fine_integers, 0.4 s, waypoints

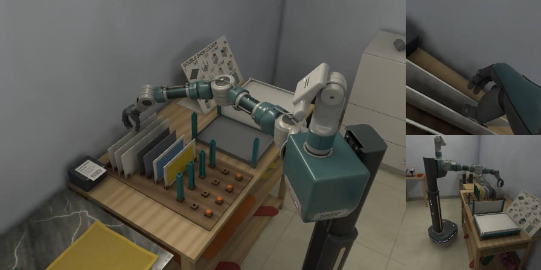R 582 -648 940, -2 3 -100, 71 -71 -4, 28, tips 15 25 124, 24 69 125, 6 67 126, -10 41 66, -22 39 60. Base. Camera 523 722 2010, -14 -75 -64, -98 19 0
58244,-64807,93982,-28688,-11860,167,2807,1528,2517,12446,2415,6905,12517,604,6743,12573,-998,4067,6571,-2174,3903,5979,0,0,0

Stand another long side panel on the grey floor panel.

58398,-64928,91853,-28694,-11724,99,1504,1536,3182,12446,2415,6283,12518,632,5863,12539,-998,4065,6581,-2137,3832,5921,-11,-4,1
